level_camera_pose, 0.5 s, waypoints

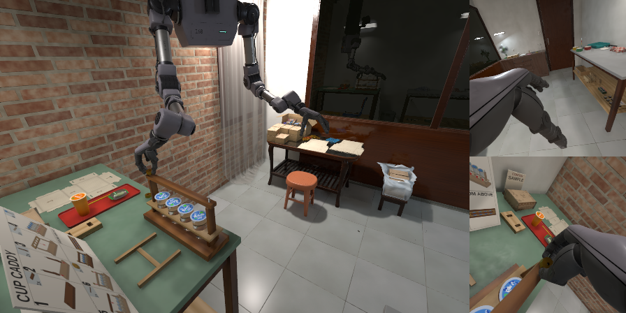R -339 369 724, -1 100 0, -95 -1 30, 21, tips 14 29 124, 22 63 124, 5 67 125, -12 42 56, -28 39 51. L 378 329 1009, 1 87 -50, -89 23 39, 96, tips 15 12 123, 26 -105 124, 5 -106 125, -16 -106 122, -40 -102 103. Base. Camera 1380, -1 40 91, 100 3 0
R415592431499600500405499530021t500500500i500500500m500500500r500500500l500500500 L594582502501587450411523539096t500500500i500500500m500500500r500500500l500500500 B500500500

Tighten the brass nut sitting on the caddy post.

R415592431497600501427497568006t503515496i500495499m500491497r500501500l500501499 L594582502500587451411523540096
